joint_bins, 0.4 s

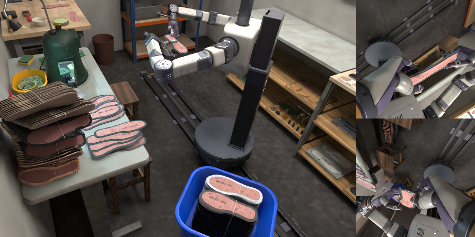R joints 74 35 -67 79 -53 90 -79, 513 -44 919, -55 84 0, 4 3 -100, 0, tips 15 39 124, 20 53 126, 4 53 125, -13 47 122, -28 49 109. L joints 75 52 -77 105 -46 67 -79, 438 52 913, -45 -89 7, -8 12 99, 39, tips 15 -20 125, 21 -74 125, 4 -74 125, -13 -75 121, -28 -77 109. Torso joints 537. Base. Camera -268 1544 1706, 30 -70 -65, -89 -44 6

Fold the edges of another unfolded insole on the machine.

129 128 128 128 128 128 129 0 128 128 128 128 128 128 128 128 128 128 128 128 128 128 128 130 139 126 109 139 149 106 104 128 128 128 128 128 128 128 128 128 128 128 128 128 128 128 127 128 128 128
